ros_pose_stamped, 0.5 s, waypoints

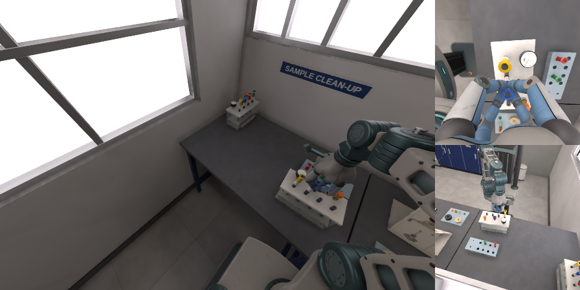R 430 103 224, 0 0 -100, 70 -71 0, 8, tips 0 -13 156, 13 0 157, 0 14 157, -14 0 156. Base. Camera -2 215 733, 49 44 -76, 67 -74 0
pose: {position: {x: 0.4301, y: 0.1027, z: 0.2244}, orientation: {x: -0.926, y: -0.379, z: 0.000, w: 0.000}}
gripper: {position: 0.0077}
thumb: {thumb_x: 0.0000, thumb_y: -0.0130, thumb_z: 0.1556}
index: {index_x: 0.0126, index_y: 0.0000, index_z: 0.1568}
middle: {middle_x: 0.0000, middle_y: 0.0137, middle_z: 0.1570}
ring: {ring_x: -0.0142, ring_y: 0.0000, ring_z: 0.1564}
base: {forward: 0.0000, left: 0.0000, turn_left: 0.000}

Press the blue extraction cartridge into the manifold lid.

pose: {position: {x: 0.4302, y: 0.1030, z: 0.2152}, orientation: {x: -0.926, y: -0.378, z: -0.005, w: 0.001}}
gripper: {position: 0.0000}
thumb: {thumb_x: 0.0000, thumb_y: 0.0210, thumb_z: 0.1296}
index: {index_x: -0.0365, index_y: 0.0000, index_z: 0.1045}
middle: {middle_x: 0.0000, middle_y: -0.0367, middle_z: 0.1044}
ring: {ring_x: 0.0349, ring_y: 0.0000, ring_z: 0.1060}
